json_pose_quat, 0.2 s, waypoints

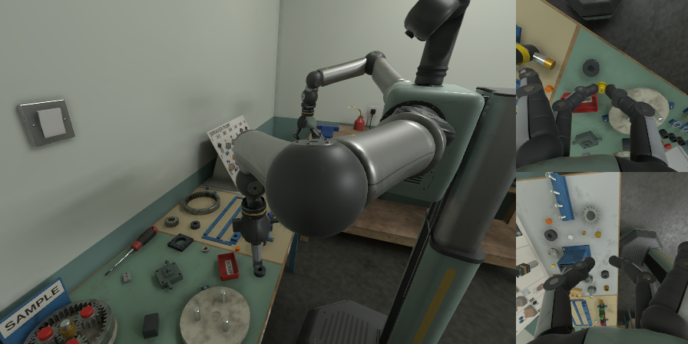R 470 -363 176, 0 -1 -100, -98 -18 0, 20, tips 0 -20 145, 23 103 129, 0 18 147, -23 102 129. L 347 359 76, -5 -3 -100, -59 81 0, 9, tips 0 14 145, 23 -95 136, 0 -13 147, -23 -96 134. Base. Camera 120 790 553, 43 -80 -42, -88 -48 3
{"right": {"position": [0.470, -0.363, 0.176], "rotation": [0.003, 0.767, -0.641, 0.002], "gripper": 0.020, "thumb": [0.000, -0.020, 0.145], "index": [0.023, 0.103, 0.129], "middle": [0.000, 0.018, 0.147], "ring": [-0.023, 0.102, 0.129]}, "left": {"position": [0.347, 0.359, 0.076], "rotation": [0.026, 0.308, -0.951, 0.006], "gripper": 0.009, "thumb": [0.000, 0.014, 0.145], "index": [0.023, -0.095, 0.136], "middle": [0.000, -0.013, 0.147], "ring": [-0.023, -0.096, 0.134]}, "base": [0.000, 0.000, 0.000]}

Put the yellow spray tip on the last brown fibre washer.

{"right": {"position": [0.471, -0.364, 0.175], "rotation": [0.003, 0.764, -0.645, 0.004], "gripper": 0.021, "index": [0.023, 0.102, 0.130], "middle": [0.000, 0.019, 0.146]}, "left": {"position": [0.366, 0.311, 0.099], "rotation": [0.051, 0.327, -0.943, 0.015], "gripper": 0.000, "thumb": [0.000, 0.010, 0.144], "index": [0.023, -0.099, 0.133], "middle": [0.000, -0.008, 0.145], "ring": [-0.023, -0.097, 0.134]}, "base": [0.000, 0.001, 0.001]}
